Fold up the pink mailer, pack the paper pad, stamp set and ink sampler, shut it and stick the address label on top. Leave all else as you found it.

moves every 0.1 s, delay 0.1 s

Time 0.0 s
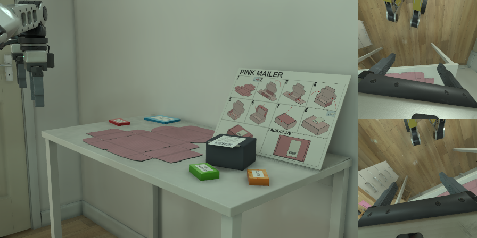C511 R415542504500600500460500592110e414501433 L378539574500600500460500592110e323501617

hold
R500499500 L500498500
R500495500e500495500 L500495500e500495500
R500489500e500489500 L500490500e500489500
R500484500e500483500 L500485500e500484500
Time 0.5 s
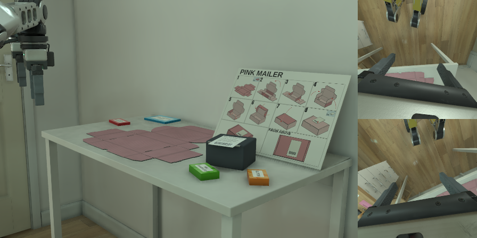C511 R415540504500600500460500592110e414498433 L378537574500600500460500592110e323499617

R500481500e500481500 L500480500e500481500
R500477500e500479501 L500476500e500479499
R500475500e500479501 L500475500e500478499
R500476500e500478501 L500476500e500479499
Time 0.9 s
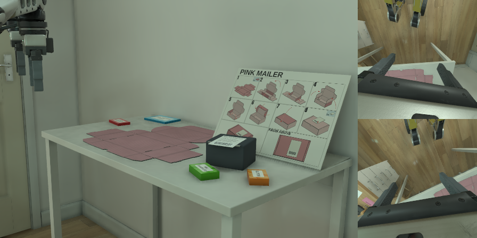C511 R415531504500600500460500592110e414492433 L378528574500600500460500592110e323492616

R500479500e500479500 L500479500e500479500
R500480500e500479500 L500480500e500479500
R500479500e500479500 L500479500e500479500
R500480500e500479500 L500480500e500480500
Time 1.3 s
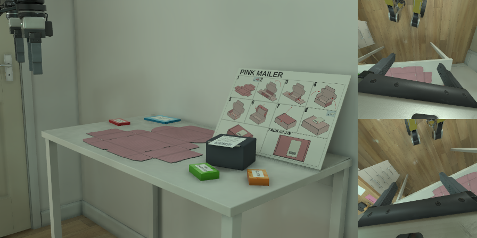C511 R415522504500600500460500592110e414483433 L378519574500600500460500592110e323483616

R500480500e500480500 L500480500e500480500
R500481500e500480500 L500481500e500480500
R500479500e500480500 L500479500e500480500
R500480500e500480500 L500480500e500480500
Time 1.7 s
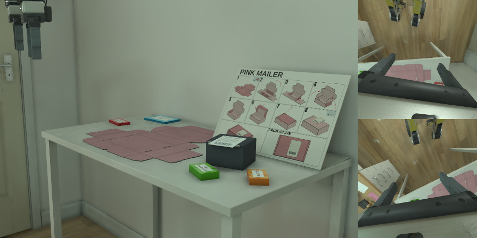C511 R415512504500600500460500592110e413472433 L378509574500600500460500592110e323472616

R500481500e500480500 L500482500e500480501
R500481500e500480500 L500481500e500480501
R500480500e500480500 L500480500e500480500
R500480500e500480500 L500480500e500480500
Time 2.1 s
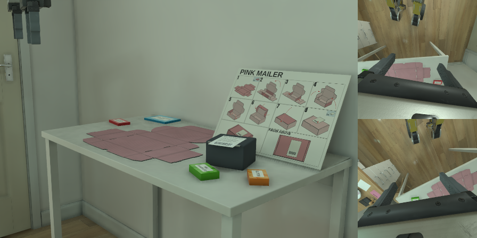C511 R415504504500600500460500592110e414465433 L378501574500600500460500592110e323465616

R500479500e500480500 L500479500e500479500
R500480500e500479500 L500479500e500479500
R500480500e500479500 L500479500e500479500
R500480500e500479500 L500480500e500479500
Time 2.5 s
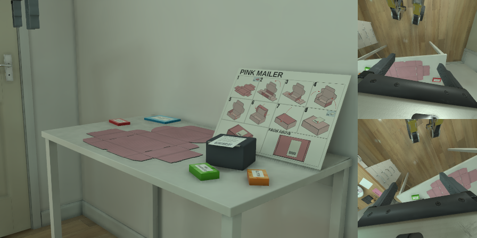C511 R415494504500600500460500592110e414454433 L378491574500600500460500592110e323454616

R500480500e500480500 L500481500e500480501
R500484500e501481499 L500484500e500481501
R500489500e501484499 L500489500e500484501
R500494500 L500494500e500491501
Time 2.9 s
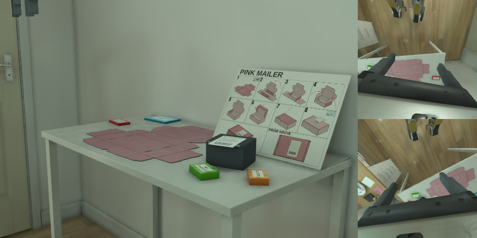C511 R415487504500600500460500592110e414447433 L378484574500600500460500592110e323448617

hold
hold
B501500500
B509500497
B524500493
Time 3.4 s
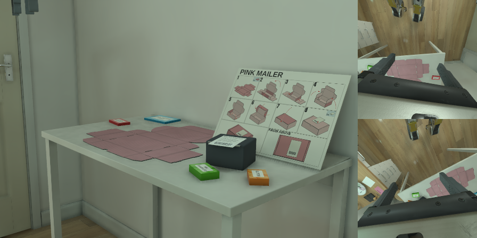C511 R415487504500600500460500592110e415445433 L379484574500600500460500592110e324445617

B539500489
B549499487
B552499486
B548499487
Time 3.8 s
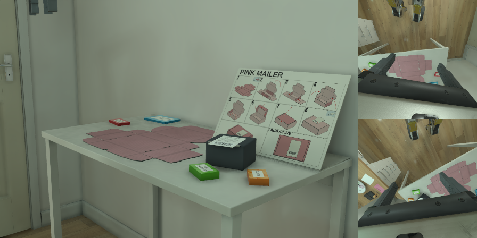C511 R431487508500600500463500593110e430445437 L397484579500600500463500593110e346445625

B537500490
B521500494
B508500501
B507500515
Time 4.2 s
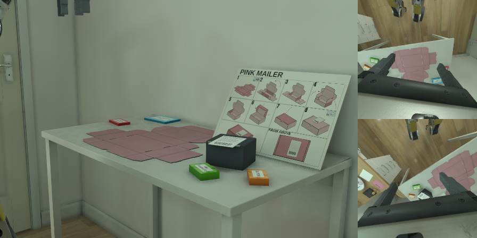C511 R444487511499600500465500594110e438445439 L412484583500600500466500594110e359445629

B516501533
B526501549
L503502503 B533502559
B536502565
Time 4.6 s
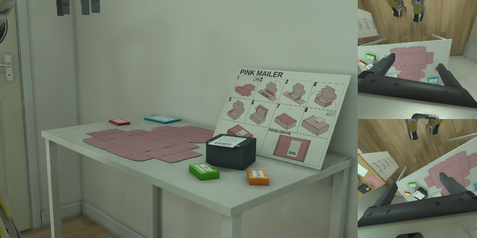C511 R451487523500600500455500589110e457445455 L411484591500600500455500590110e353445632

R499499501 B536502564
L499499501 B532501558
R500500500 B525501546
L499499499 B516501530
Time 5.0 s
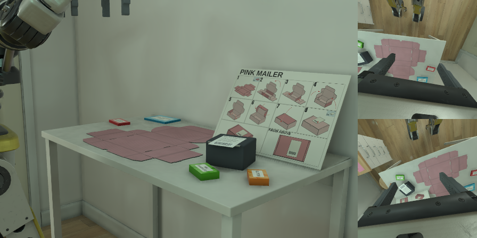C511 R461487544500600500441500581110e475445474 L410484605500600500441500581110e346446635

L499499498 B507500513
R499499498 L500500498
hold
R500500499
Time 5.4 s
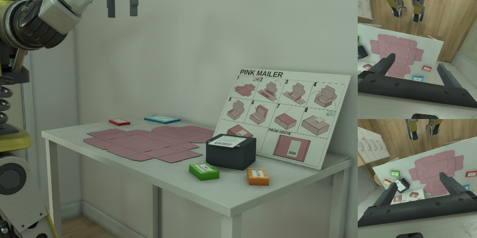C511 R463486551500600500437500577110e481445483 L409484609500600500437500577110e344445635

L500500501
hold
hold
hold
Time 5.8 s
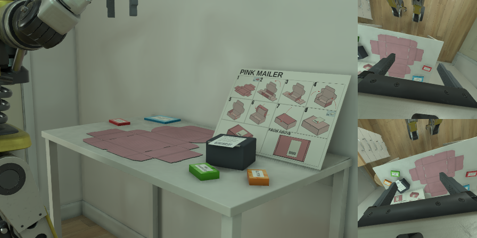C511 R463487551500600500437500578110e481445482 L409484609500600500437500578110e344445635

hold
R506511491 L508513506
R513525482 L516528513500500500496
R517539476 L523542518e514512511
R517549475500500500495e511529471 L526550520499499499494e516513512
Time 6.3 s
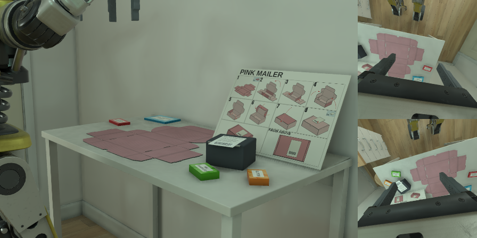C511 R465492547500600500437500577110e483449478 L412489611500600500437500578106e346447637

R515554475e510531471 L526554521e519515513
R513555476500500500496e508533472 L527554522500499499494e522517513
R512557477e506535474 L528554522500499499500e524519511
R511557479500499500496e503535476 L528554522499499499495e526520511
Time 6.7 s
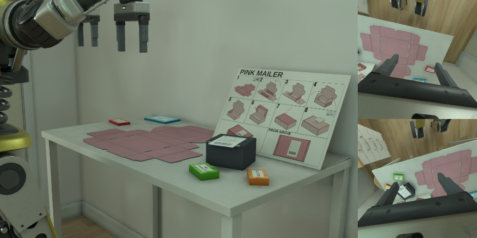C511 R472517535500600500437499578101e488466463 L425515621501600499436501577094e358456644

R510558481501499500500e501534479 L528554523499499499500e527521509
R509558483501499501496e500531482 L529554523499499498494e528522507
R508559486e500532486 L529554522e530524506
R507560489501500500496e502532492 L529554523500499499497e531527504
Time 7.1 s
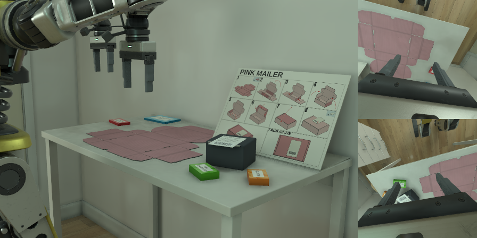C511 R476540528499600501436498577093e488477456 L436535629502600497435503576083e367463646

R506561495e504529500 L529554523500499499500e532530502
R506560502501499500496e509522512 L529554522499499499500e532532499
R506557514 L528554522
R507553526501499500496 L528555521
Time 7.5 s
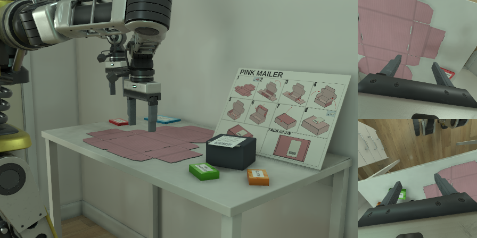C511 R479566525498600502435497576085e490489456 L448558639502600496434505575080e381476647

R510542539 L527555520
R514530549501500501500 L524553518
R518517556 L516544512501500499500
R521508558e505513550 L509533506
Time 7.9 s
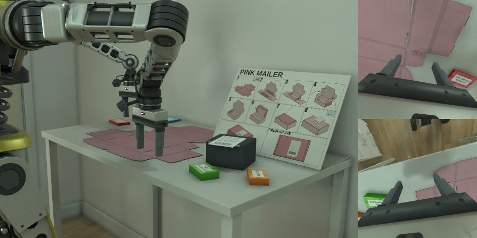C511 R484586544497600503435496576081e499496484 L460585648502600495434505575080e396498641

R524501558501499500500 L505517503
R527499556
R530496556
R532496553
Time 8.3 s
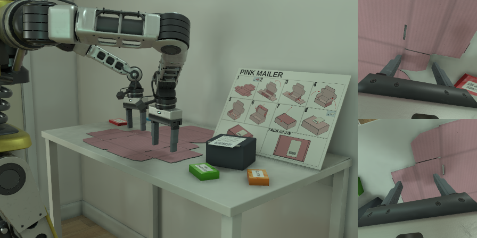C511 R494587565496600503434495575081e499499499 L462591648503600496434505575080e398501640

R533498549
R532501543
R525506532
R516512519
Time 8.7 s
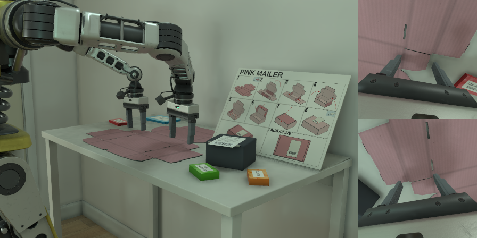C511 R509587588496600503434495575081e492506523 L462591649503600496434505575080e398501640

R508512508
hold
hold
hold
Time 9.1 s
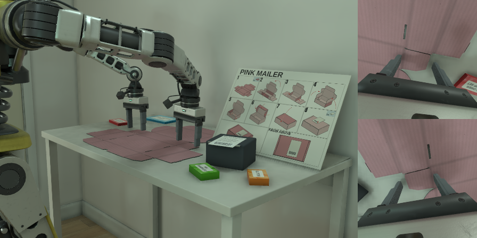C511 R512591592496600504434495575081e490509527 L462591648503600496434505575080e398501640

hold
hold
R500507502 L502507500
R499513504 L504513499
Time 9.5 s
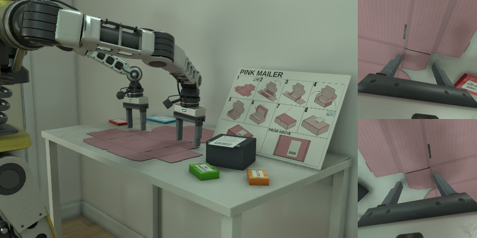C511 R512592592497600504434495575081e490510528 L462592649503600496434505575080e398502639

R496511507 L506511495
R494504508 L507504492
R494503506 L507504492
R496502504501500501500
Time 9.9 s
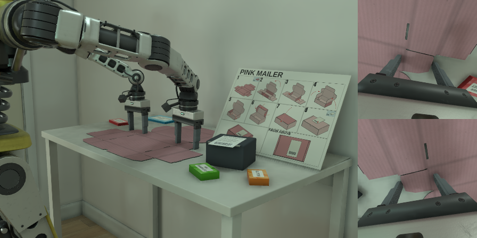C511 R511594594497600503434496575081e487512530 L464594647502600497434503575080e400504638

R497499503 L502501497498501498500
R497496503502500502500 L502498497
R497492503503500503500 L503494497497500498500
R497489503503500503500 L503490496497500497500
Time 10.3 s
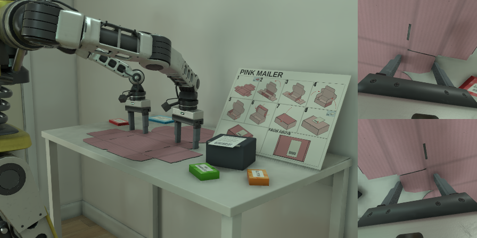C511 R511593594497600504434495575081e488511530 L464593647503600497434505575081e400504638

R496487503503499503500 L503487495496500497500
R495486505504500503500 L504485495496500496500
R494484506504500503500 L506484494496501496500
R493483507504500504500 L507483492496501496500
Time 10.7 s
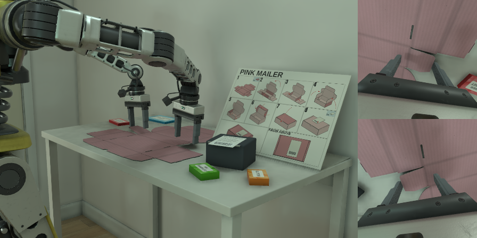C511 R510587595493599508435490575082e490508527 L465587646507599492434511575081e397500640

R491484509505499505500 L509483490495500496500
R490484511505499505500 L510484488495500496500e497492502
R487485515506500506497 L513485485494500494500e499494502
R484488517508500507487 L515488482492500493488e498499502
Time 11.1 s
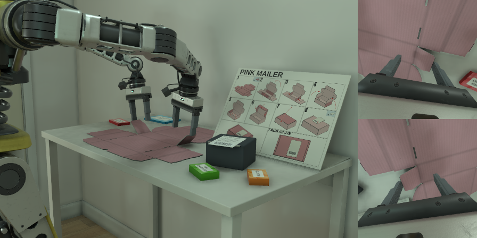C511 R508580598489599513435483574082e492506525 L467580643511599488435517574081e396497641

R482493519510499508500e501501498 L517493481490501492500e497504501
R482501519510499510474 L518501479489501491471
R484510517510499510500 L515512482489501491500
R487517514509500509497 L512519485490500492497
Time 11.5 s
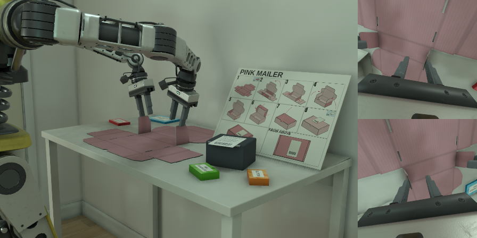C511 R500575606477594527438465570043e492506525 L475575635523594474438535571043e395498642

R488524514508500509500 L511526487491500492500
R485519517508500508492 L516519484492500492492
R488521511502500501500 L510521487498500498500
R494523507495500495500 L506523492505500504500
